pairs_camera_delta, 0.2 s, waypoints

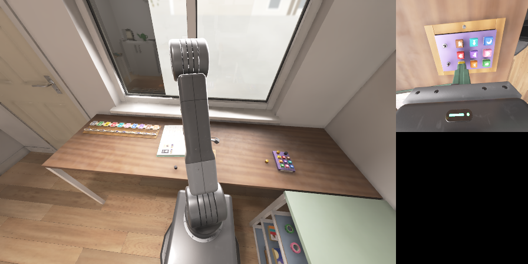R 19 140 840, 0 71 70, -9 70 -71, 0. Base. Camera 739, 0 -72 -70

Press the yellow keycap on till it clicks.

position x=+1 y=+2 z=+2 grip=+1 | base forward=+0 left=+0 turn_left=+0.0
